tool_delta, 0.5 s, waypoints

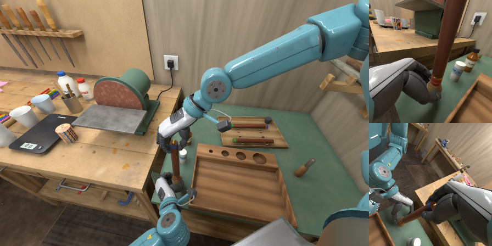R -31 365 270, 0 100 0, -99 0 -16, 17, tips 15 30 124, 21 62 125, 4 62 126. L -36 570 268, 39 67 64, 86 0 -52, 33, tips 15 -20 124, 21 -68 126, 4 -69 125. Base. Head -22 44. Camera 599, 0 69 72, 100 0 0

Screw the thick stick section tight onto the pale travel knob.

R499500500500500513485t502521493i499488496m501491497 L498500502500500500485t500471492i499520494m500511496 B500500500
